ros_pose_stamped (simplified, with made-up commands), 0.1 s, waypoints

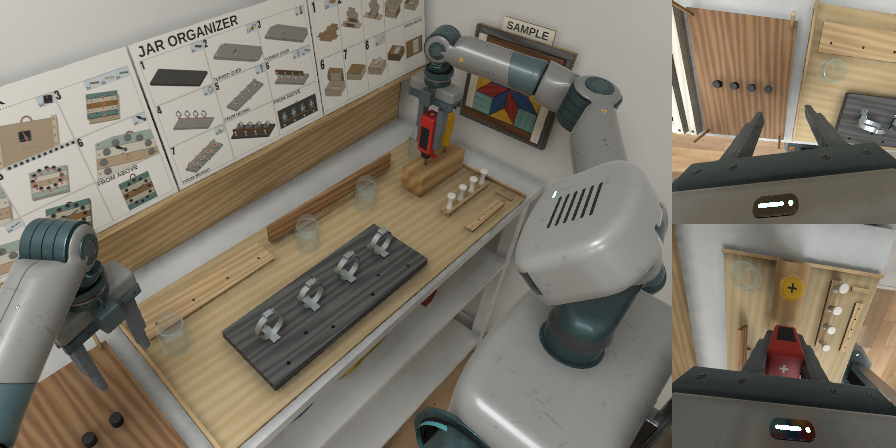R 631 -536 157, 0 -1 -100, -100 1 0, 42. L 564 355 185, 0 0 -100, 26 -97 0, 77. Base. Camera 13 413 887, 52 -51 -68, -70 -71 0
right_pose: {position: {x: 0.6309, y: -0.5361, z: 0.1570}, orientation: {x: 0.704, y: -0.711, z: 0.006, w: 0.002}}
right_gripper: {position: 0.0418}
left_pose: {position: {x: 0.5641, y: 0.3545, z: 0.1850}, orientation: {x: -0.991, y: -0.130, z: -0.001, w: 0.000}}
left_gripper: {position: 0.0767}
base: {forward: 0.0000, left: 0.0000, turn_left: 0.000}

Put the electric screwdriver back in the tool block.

right_pose: {position: {x: 0.6309, y: -0.5358, z: 0.1580}, orientation: {x: 0.704, y: -0.711, z: 0.005, w: 0.002}}
right_gripper: {position: 0.0678}
left_pose: {position: {x: 0.5643, y: 0.3547, z: 0.1850}, orientation: {x: -0.992, y: -0.126, z: 0.003, w: 0.000}}
